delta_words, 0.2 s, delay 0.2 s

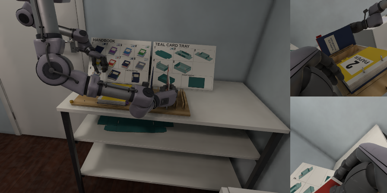R 135 348 747, 18 0 98, 98 0 -18, 3, tips 15 36 125, 21 53 126, 5 54 126, -11 54 122, -30 55 110. L -261 386 1016, 20 90 -39, -90 33 28, 30, tips 15 -24 124, 22 -69 126, 5 -69 125, -11 -40 66, -27 -38 60. Base. Camera 491, 2 48 88, 100 -5 0

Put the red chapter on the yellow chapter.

R up 8 tipnear 2 close 3t505535482i499483492m500491494r500494497l500496499 L right 0 open 1t500500500i500500500m500500500r500500500l500500500 B500500500
